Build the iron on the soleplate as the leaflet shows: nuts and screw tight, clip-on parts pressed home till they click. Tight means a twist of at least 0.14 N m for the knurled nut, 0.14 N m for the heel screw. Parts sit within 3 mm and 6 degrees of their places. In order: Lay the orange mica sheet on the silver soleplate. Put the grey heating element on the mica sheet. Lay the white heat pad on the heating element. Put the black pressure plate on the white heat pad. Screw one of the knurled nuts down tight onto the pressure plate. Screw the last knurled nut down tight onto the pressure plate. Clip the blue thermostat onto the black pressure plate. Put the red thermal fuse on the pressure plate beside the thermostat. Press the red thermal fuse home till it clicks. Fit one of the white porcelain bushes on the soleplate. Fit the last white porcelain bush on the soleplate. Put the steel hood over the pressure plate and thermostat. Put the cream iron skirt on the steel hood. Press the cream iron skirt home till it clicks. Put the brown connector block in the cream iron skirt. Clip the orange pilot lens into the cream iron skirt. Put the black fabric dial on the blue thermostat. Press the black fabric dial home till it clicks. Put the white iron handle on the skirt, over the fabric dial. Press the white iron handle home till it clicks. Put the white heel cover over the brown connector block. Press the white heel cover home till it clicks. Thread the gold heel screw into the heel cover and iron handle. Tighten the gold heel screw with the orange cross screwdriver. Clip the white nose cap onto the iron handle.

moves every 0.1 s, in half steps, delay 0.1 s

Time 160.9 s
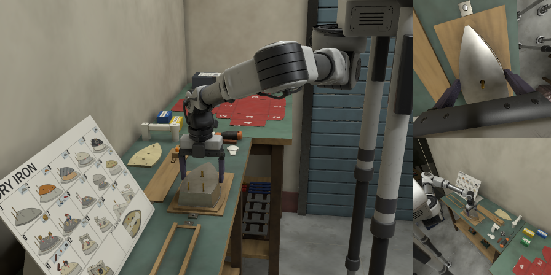C520 R495633532501600500598499482096e537538460

R500500500500500498509
R500498500500500500500
hold
hold
hold
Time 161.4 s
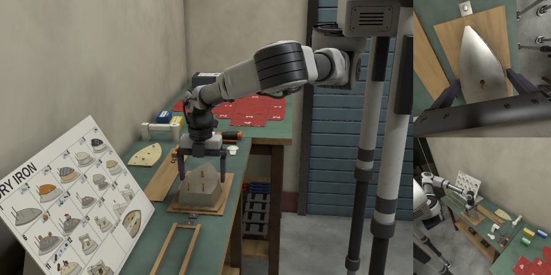C520 R495633532501600500598499482105e537537460

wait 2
R500478500
R495458507
R476458537
R455476569
R440494589
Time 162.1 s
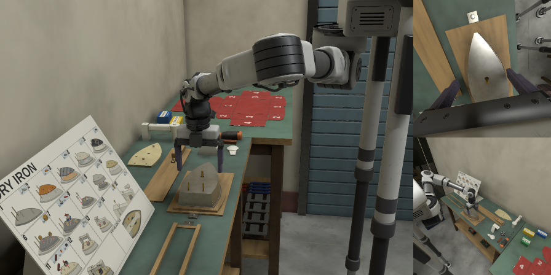C520 R492626536501600500598499482105e535534462

R437504594
R437506594
R437508594500502502500
R435508594
R435508594
